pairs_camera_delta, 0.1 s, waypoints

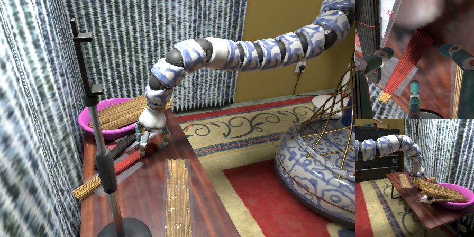R -107 95 825, -23 85 48, 72 48 -50, 82, tips 0 -47 147, 47 25 147, -40 23 147. Camera 559, -1 -85 -52

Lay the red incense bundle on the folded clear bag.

position x=+17 y=-44 z=-33 rotation rx=-4.9 ry=-3.2 rz=+3.1 grip=+29 thumb thumb_x=+0 thumb_y=-16 thumb_z=+0 index index_x=+9 index_y=+7 index_z=-1 middle middle_x=-15 middle_y=+8 middle_z=+0
